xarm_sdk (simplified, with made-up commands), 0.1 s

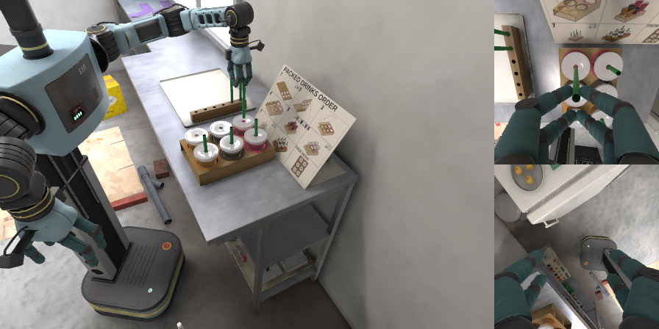R 308 -413 1188, 0 0 -100, -100 -9 0, 84, tips 18 -50 132, 19 50 131, -19 50 131, -19 -50 131. L 518 293 1172, 0 0 -100, 58 -82 0, 6, tips 18 11 131, 19 -12 131, -19 -7 130, -19 6 130. Base. Camera 673 -648 1698, -9 71 -70, 99 14 1
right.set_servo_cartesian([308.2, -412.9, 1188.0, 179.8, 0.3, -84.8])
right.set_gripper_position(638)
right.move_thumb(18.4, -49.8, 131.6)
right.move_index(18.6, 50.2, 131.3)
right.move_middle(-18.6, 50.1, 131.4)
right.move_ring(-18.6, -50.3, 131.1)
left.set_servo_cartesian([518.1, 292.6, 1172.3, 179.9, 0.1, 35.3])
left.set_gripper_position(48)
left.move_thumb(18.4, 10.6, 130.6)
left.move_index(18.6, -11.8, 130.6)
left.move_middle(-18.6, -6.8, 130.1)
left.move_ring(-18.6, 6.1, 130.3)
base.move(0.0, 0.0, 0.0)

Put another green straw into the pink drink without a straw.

right.set_servo_cartesian([308.0, -413.0, 1188.1, 179.9, 0.2, -84.8])
right.move_index(18.6, 50.2, 131.4)
right.move_middle(-18.6, 50.1, 131.5)
right.move_ring(-18.6, -50.2, 130.9)
left.set_servo_cartesian([518.3, 292.3, 1158.6, 179.9, 0.1, 35.3])
left.set_gripper_position(0)
left.move_thumb(18.4, 8.3, 129.8)
left.move_index(18.6, -6.5, 128.7)
left.move_middle(-18.6, -3.0, 128.4)
left.move_ring(-18.6, 2.3, 128.6)
base.move(0.1, -0.1, 0.0)
